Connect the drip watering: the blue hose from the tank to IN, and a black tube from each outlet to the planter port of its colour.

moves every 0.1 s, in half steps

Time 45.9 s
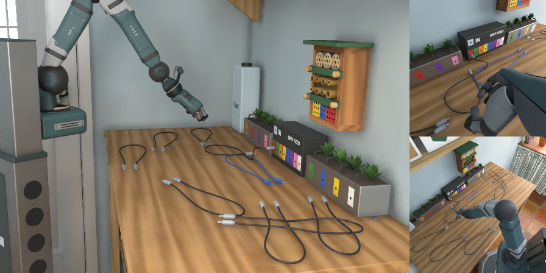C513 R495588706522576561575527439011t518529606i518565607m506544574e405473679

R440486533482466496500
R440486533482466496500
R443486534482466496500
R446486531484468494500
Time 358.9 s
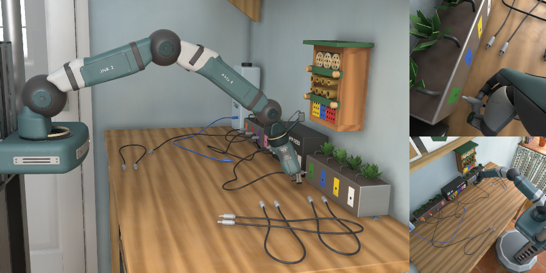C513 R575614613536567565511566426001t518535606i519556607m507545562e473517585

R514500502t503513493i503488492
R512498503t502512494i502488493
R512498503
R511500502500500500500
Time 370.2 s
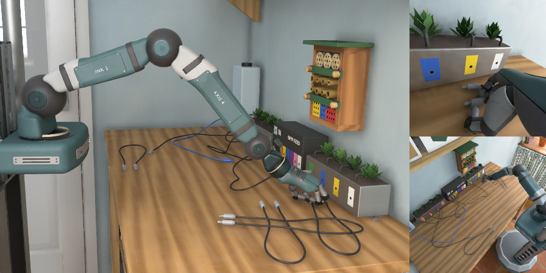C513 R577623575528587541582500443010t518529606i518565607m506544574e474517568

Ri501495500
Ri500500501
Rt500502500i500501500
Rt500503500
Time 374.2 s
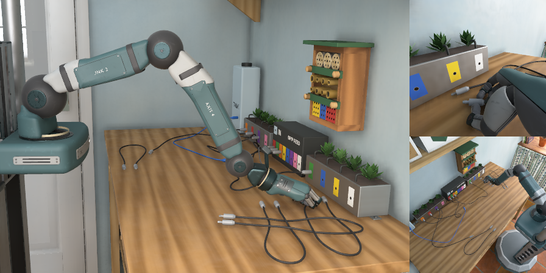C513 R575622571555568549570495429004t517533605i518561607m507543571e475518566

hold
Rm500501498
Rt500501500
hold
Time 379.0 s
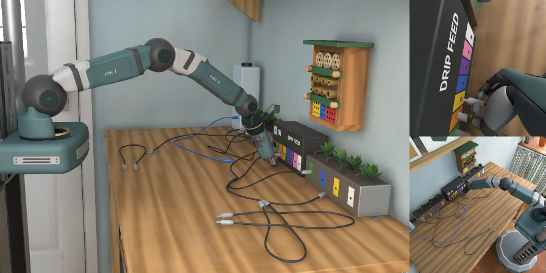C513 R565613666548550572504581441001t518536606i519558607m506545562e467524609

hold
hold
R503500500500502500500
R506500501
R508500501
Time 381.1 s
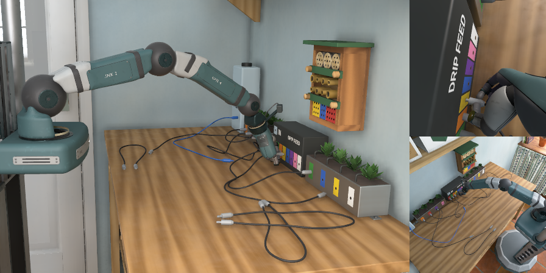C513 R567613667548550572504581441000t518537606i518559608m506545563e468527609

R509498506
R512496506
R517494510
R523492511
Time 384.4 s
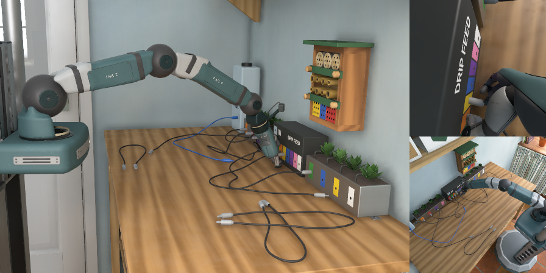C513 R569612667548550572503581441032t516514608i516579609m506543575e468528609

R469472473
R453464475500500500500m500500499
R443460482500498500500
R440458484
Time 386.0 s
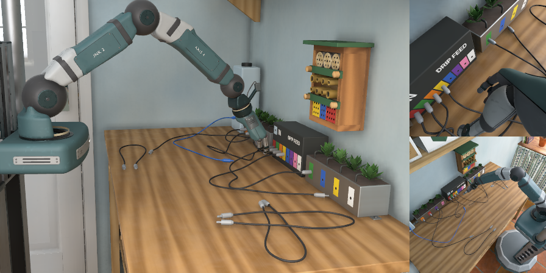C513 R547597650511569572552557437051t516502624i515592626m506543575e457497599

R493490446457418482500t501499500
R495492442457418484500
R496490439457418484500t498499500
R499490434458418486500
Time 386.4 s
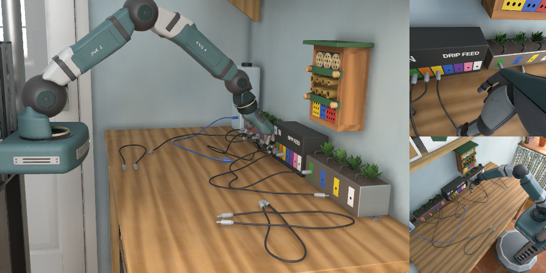C513 R545596637485588546588533465052t516501624i515593626m506543575e456495594

R504492426456416487500t499500500
R509494420456418487500
R511498409460426489500
R512504400465440493500
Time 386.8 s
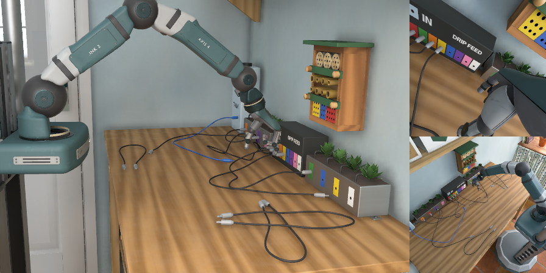C513 R546596621478597511598521505052t515501624i515593626m506543575e457493588

R514518396475464496500
R517528397486488498500
R516534400494506499500
R513532409499514498500
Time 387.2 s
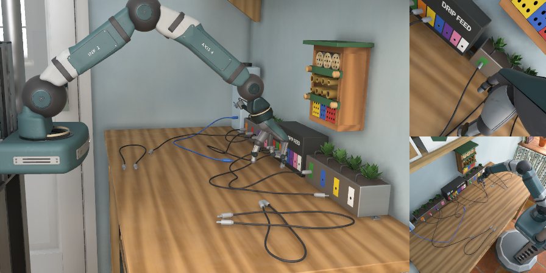C513 R550601597479598497597521514052t515501624i515593626m506543575e460495580

R511528426500512500500
R509522444500510500500
R507512468
hold
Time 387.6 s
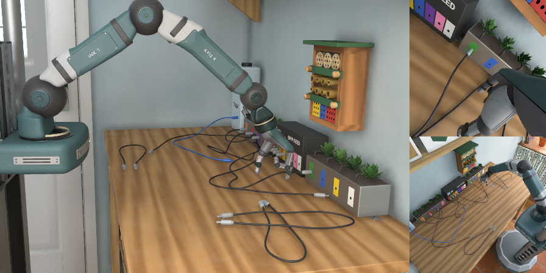C513 R551605588479598498597521509052t515501624i515593626m506543575e462497576

hold
hold
R498514514500498500500
R494530529500494500500
R495538531500494500500
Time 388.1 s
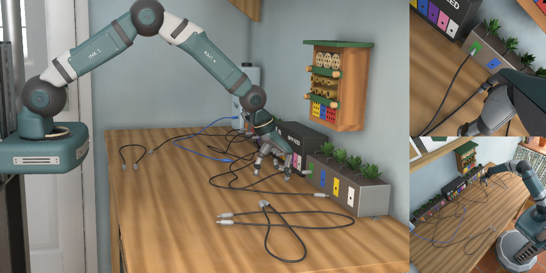C513 R551607589479598498597521510052t515501624i515593626m506543575e463498577

R498536521500496500500
R499534508
R499530498
R499518478500504500500
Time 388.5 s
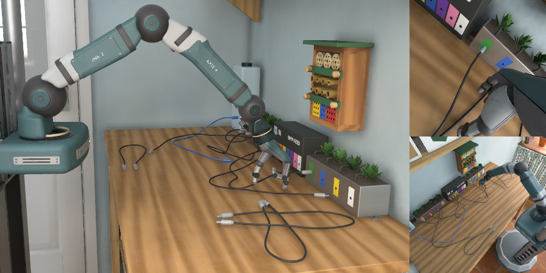C513 R550615593479598497597521512052t515501624i515593626m506543575e466502578

R499506461500506500500
R499502451500508500500
R501502450500510500500
R500500448500510500500
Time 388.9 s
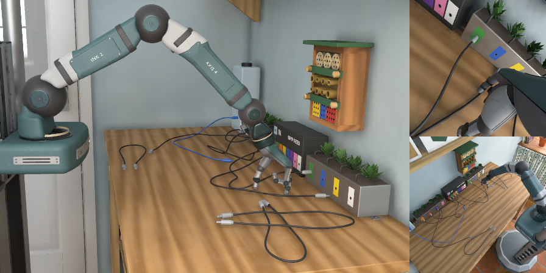C513 R550616584479598499598521507052t515501624i515592626m506543575e466502575

R500500448500508500500
R501500447500508500500
R501500450501510502500
R500500448501510502500i499500499
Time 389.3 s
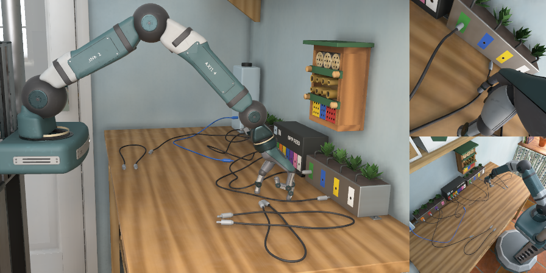C513 R551616575480598500598520501052t515501624i515592626m506543575e466501570

R500500448500508500500
R499496451500508500500
R500486458500506500500
R499462478
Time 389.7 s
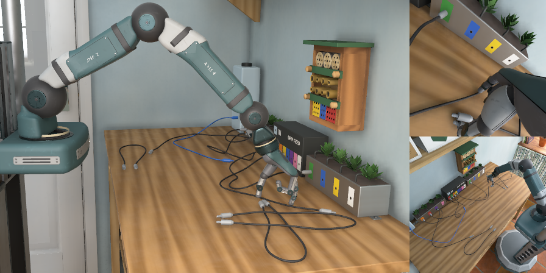C513 R550615565479598501598521494052t515501624i514592625m506543575e466501566

R500442500i501500500
R501438509
R500450507500498500500
R501472504
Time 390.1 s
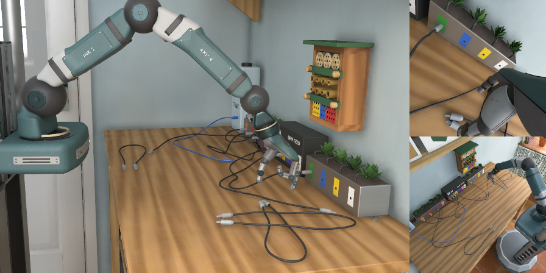C513 R551604565479598501598521495052t515501624i515592625m506543575e461495566

R500490503
hold
hold
R504500499494488495500t500503499i499496497
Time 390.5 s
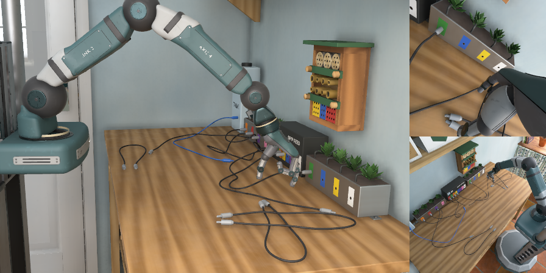C513 R550602565479598501598521495052t515501624i515592625m506543575e461494566

R510500497488476487500t501509494i500486484
R516500498480464480500t501513485i501486483
R518502497474458474500t501511484i502490487
R520502498470454472500t500509487i501491495
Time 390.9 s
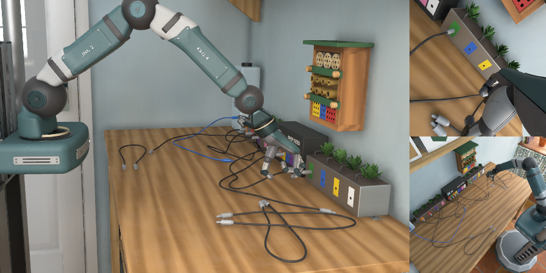C513 R554603564494599485598509516031t516514612i516577609m506543575e460493567

R520502498467454472500t501511494i501491499
R520502498465456471500i501495500
R519502496462458471500t501504500i501496500
R521504495459460470500i500498500
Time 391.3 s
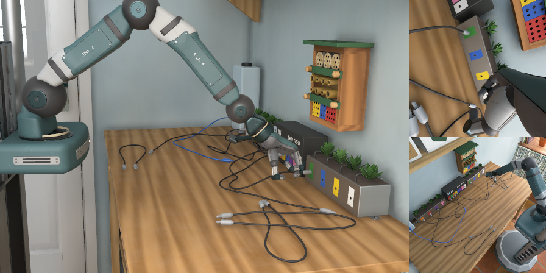C513 R560602563526588460587497549017t517524607i517569608m506543575e460493568

R524508495457462472500t500499500
R529516496455464471500t500502500
R535528494457470472500t499501499i500497499
R539548492472482481500t500507498i501493497m500500497
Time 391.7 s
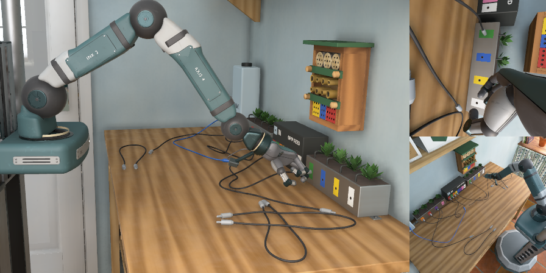C513 R568606561552566446572499569015t517525606i517566607m506543574e464499568

R536562492486492491500t500502499i500498499m500500499
R523560494t501501500i500502501m500500501
R509552499m500500502
R501544502t500499501
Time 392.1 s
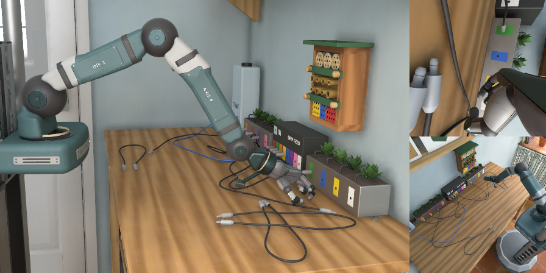C513 R572618560555563445571500570013t518527606i518567608m506543574e471510568

R501538502
R500522500
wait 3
R498504501
R498506501i499501500
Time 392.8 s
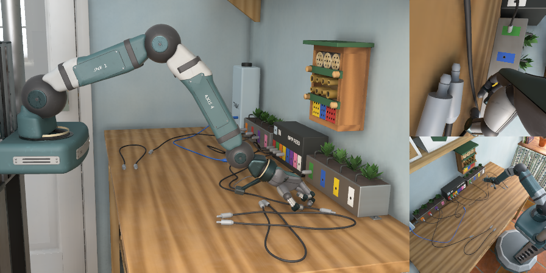C513 R572621560555563445571500570014t516527606i517567608m506543574e473514568

Rt501499500
R500506500
hold
Rt502499501
Rt502504501i500496501
hold
Ri500495500
Rt501504500i501495500
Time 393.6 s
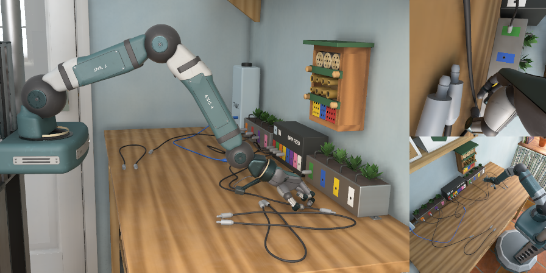C513 R572621560555562445571499570011t516528607i517565608m506543574e473514568

Ri501494500
hold
Rt501497500i501494500
Ri501494500
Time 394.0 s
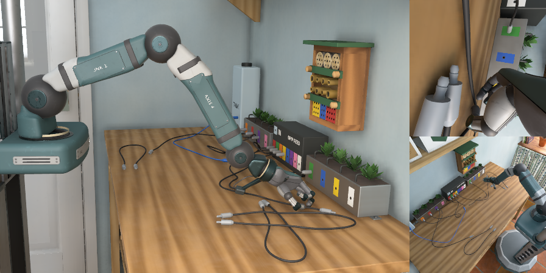C513 R572621560555562445571499570006t517531606i518561608m506543574e473514568

hold
Ri501494499
Ri501494499
Ri501494499
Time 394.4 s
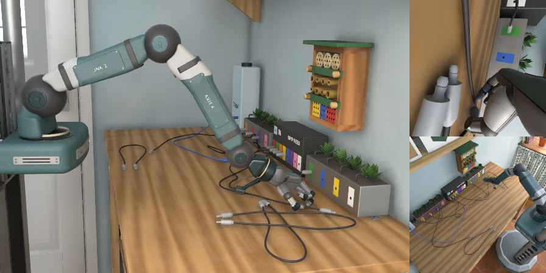C513 R572621560555562445571499570007t517528606i518557608m506543574e473514568

Ri501495500
Ri500499500
Rt500504499i500497498m500500499
Rt500508497i501494496m500500497
Rt501510496i502492495
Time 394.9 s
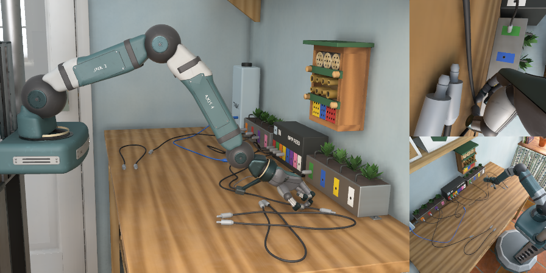C513 R572621560555563445571499570000t517533605i519553606m507543573e473514568

Ri501492496m500500497
Rt501505498i501494498m500500497
Ri501494499m500500497
Rt500505499i501493498m500500497
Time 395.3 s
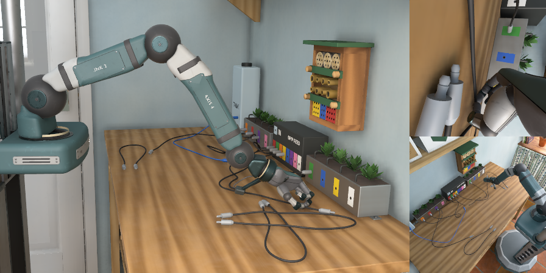C513 R572621560555563445571499570000t518536604i520551606m507543570e473514568

Rm500500497
R496508501t501506498i501492497m500500497
R478510514501498504500t501507497i501492496m500500497
R459508529505498506500m500500497
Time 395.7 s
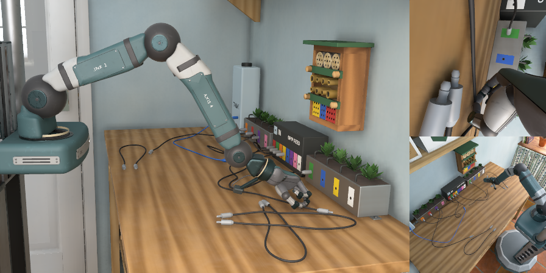C513 R571621561555563445571499571000t518536605i519550607m507543566e473513568

R444508542506496508500i502491495
R439508546506496508500t501508496m500501498
R438508547506496508500
R436508548506496508500
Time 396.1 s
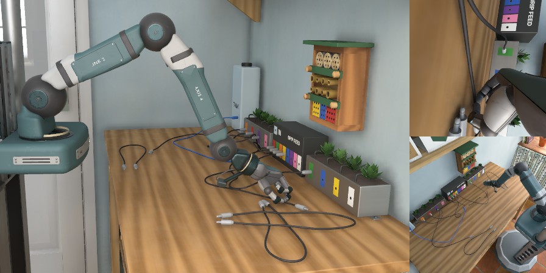C513 R560621570554568449569500572000t518536606i519550607m507544563e470507572

R436508548506496508500m500501499
R436508548506496508500
R434506545506496508500
R430506540507496510500
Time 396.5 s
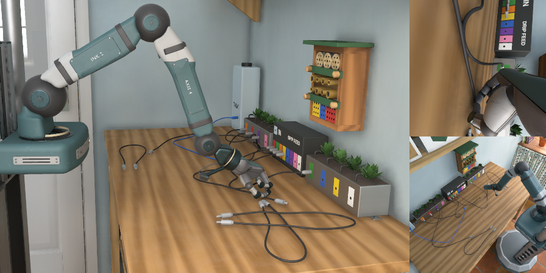C513 R545621581552573455566499575000t518536606i519550607m507545563e466501577

R427506532507498510500
R425506526508500511500
R424506520508502511500
R423506516511504512500
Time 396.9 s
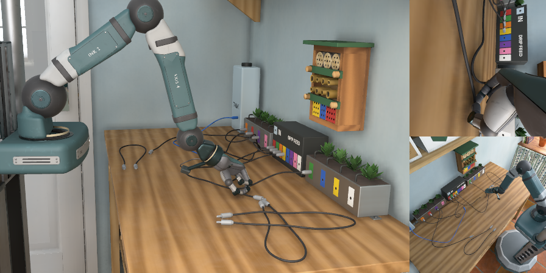C513 R530622587547578459566500575000t518536606i519550607m507545562e461496580

R421506507511506512500
R424506498509508513500
R431506486510512515500
R439506477512516513500
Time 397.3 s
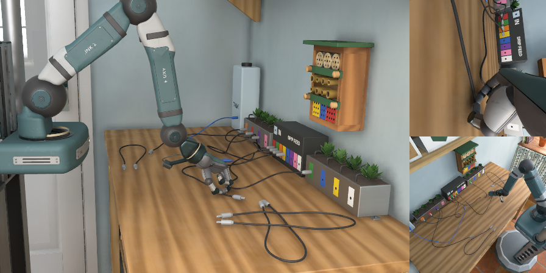C513 R516622586537585462572500570000t518536606i519550607m507545562e457491580

R449506473511516512500
R459506473509514509500
R474506481
R489506491502504503500
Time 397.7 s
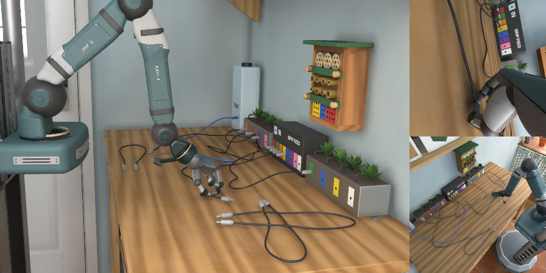C513 R509622582531588464577499564000t518536606i519550607m507545562e454488578

hold
hold
hold
Rt501507497i502494496m500500501
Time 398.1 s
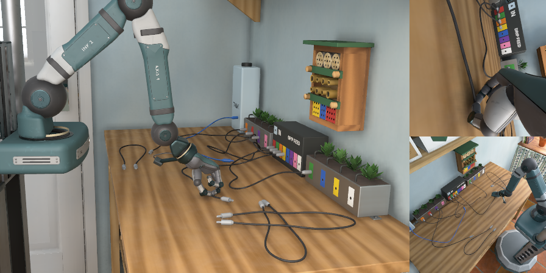C513 R509622582530588464577499563000t518536606i519550607m507545562e454488577

Rt499498501i499506500m500501503
Rt498487503i497522501m500500506
Rt498481502i497525501m500499507
Rt497480502i497528501
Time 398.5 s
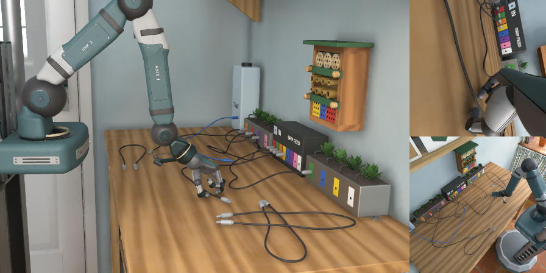C513 R509622582530588464577500563018t515524607i517569607m507545569e454488577

Rt498483501i497521499m499500505
Rt498488499i498516499m499499505
Rt501491499
R499496498t503494498i500497501m500499502
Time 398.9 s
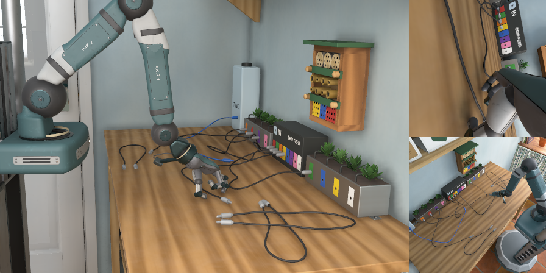C513 R509622582530588464577500563038t512512608i515587606m506543574e454488577

R499480498t504496498i501492501
R502464496t504499498i501492501
R507452490500502500500t501503499
R513454483500504500500t500504499
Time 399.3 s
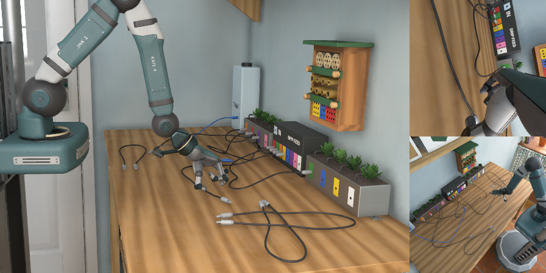C513 R510615580529588463578500563033t516513608i516579607m506543574e449483576

R514462482500504500500
R511476487500504500500
R505488494
hold
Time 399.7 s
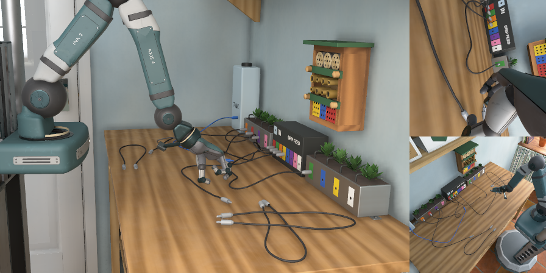C513 R511610578528588463579500561031t516515607i516579607m506543574e445480574

hold
hold
R500484497507510507500t501511499i501489500
R502468496516522516500t501512499i501488500
R504460495527536525500i501488500
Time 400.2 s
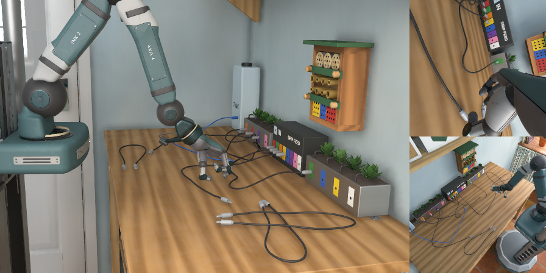C513 R512608578524590465582501557024t516519607i516574607m506543574e441477574

R503462493533550533500t501507500i500495500
R504470492537560538500t500499500i500499500
R504478492536568540500t500496499i501498499m500500499
R504484492533574543500t500499500i500498500m500501500
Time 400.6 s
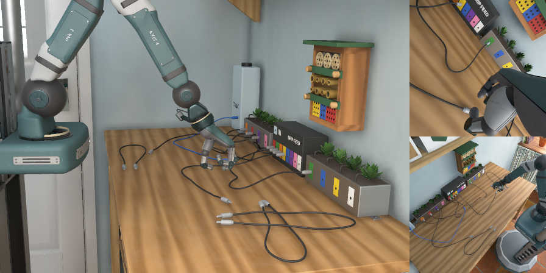C513 R511601578487599489597515519014t517526606i517566607m506543574e437475572

R503490493529578543500t500502500
R503494493525580541500m500500501
R500498493519580540500t500501500i500499500
R500500493513580542500t501503499i501495499m500500498
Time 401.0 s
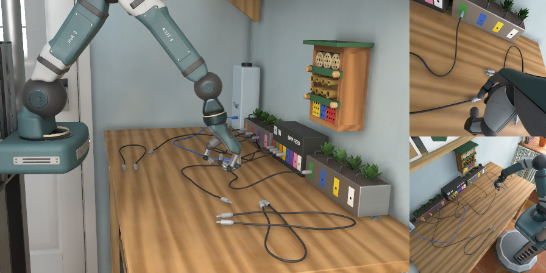C513 R510599578462590523585544471012t517527606i518565608m506543574e442478570

R501502494509582543500t500501500i500499500m500500499
R502502496503582542500t501505498i501496498m500500498
R499502496498580541500t500500501i499502501m500500501
R499504496492578540500
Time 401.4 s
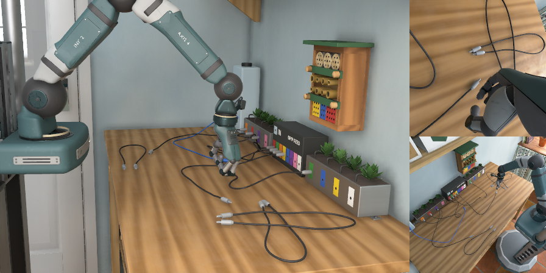C513 R510599578457577547546563438008t518530605i518562607m506543573e450484569

R500506497485576540500
R502506499480572541500t500499500i500501500m500500501
R502508499476568539500
R502510499472564537500
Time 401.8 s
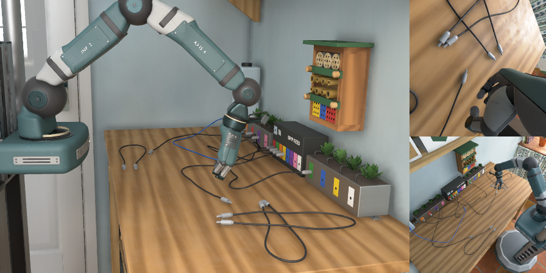C513 R511600577466572560481558420010t517529606i518564608m506543574e458492569

R502512499468560538500
R504516499466556534500
R505520497465550533500
R504532495465544530500
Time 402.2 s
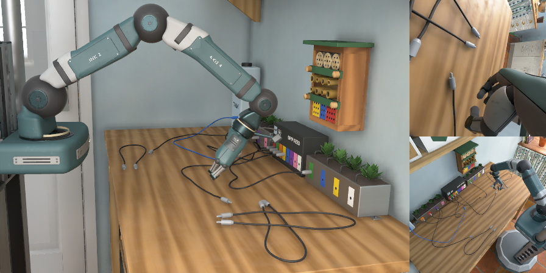C513 R512604577471579555438528427010t517529606i518564608m506543574e467503570

R505544494465538527500
R507550493471530521500
R507544493477522516500
R504526495487512509500
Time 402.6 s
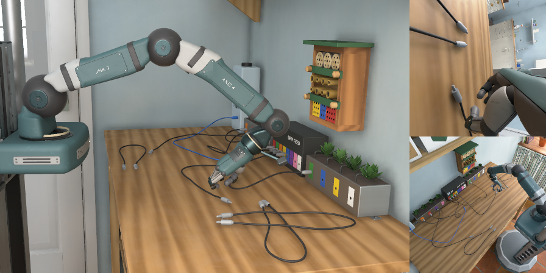C513 R513613575469584544420502440010t517529606i518564608m506543574e475518571

R500510497
hold
hold
R508518494
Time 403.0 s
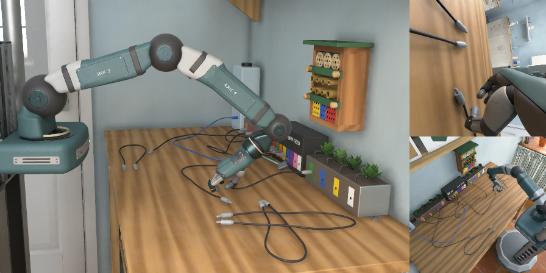C513 R513614575469585543419500441010t517529606i518564608m506543574e476520571

R515534490502502499500
R510540490
R505534497
R502520499
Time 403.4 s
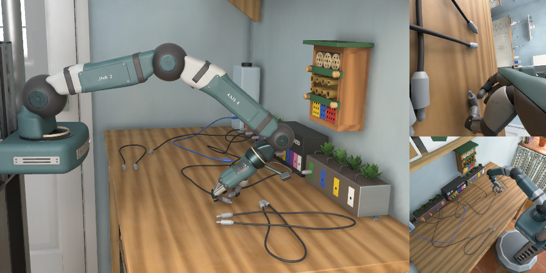C513 R515621573469585544418500442010t517529606i518564608m506543574e478526570

hold
hold
hold
Rt500505500i500496500
hold
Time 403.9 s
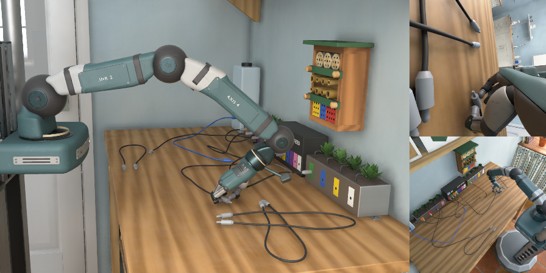C513 R515622573469585544418500442008t517531606i518563607m506543574e478527570

hold
Ri500496500
Ri500496500
Rt500497500
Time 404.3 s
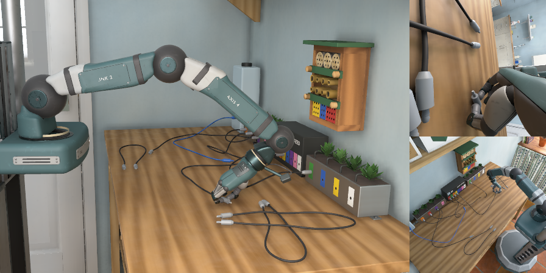C513 R515622573470585544418500442003t517534606i518560607m506543574e478527570

Rt500499500i500499500
Rt501504498i501496498m500500498
Rt501510496i501492496m500500497
Rt502510495i502491495m500500497
